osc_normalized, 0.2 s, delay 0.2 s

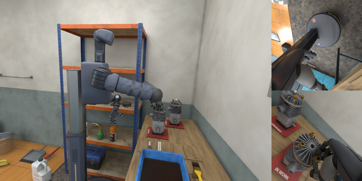R 520 76 254, 0 0 -100, 98 -21 0, 12, tips 18 28 106, 17 66 108, 7 43 73, -10 41 64, -22 40 57. L 199 149 119, 26 -88 -40, 57 -20 80, 96, tips 15 12 123, 21 -106 124, 4 -106 125, -13 -107 122, -28 -104 102. Base. Camera 116 -969 602, 20 96 -18, 98 -19 5

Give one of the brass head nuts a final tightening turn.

[0.001, -0.001, 0.030, 0.000, 0.000, 0.069, 0.75, 0.000, 0.000, 0.000, 0.000, 0.000, 0.000, 0.000, 0.000, 0.000, 0.000, -0.007, 0.001, 0.006, -0.002, 0.007, 0.000, 0.000, 0.000, 0.000, 0.000, 0.000, -1.00, 0.000, 0.000, 0.000, 0.000, 0.000, 0.000, 0.000, 0.000, 0.000, 0.000, 0.000, 0.000, 0.000, 0.000, 0.000, 0.000, 0.000, 0.000]
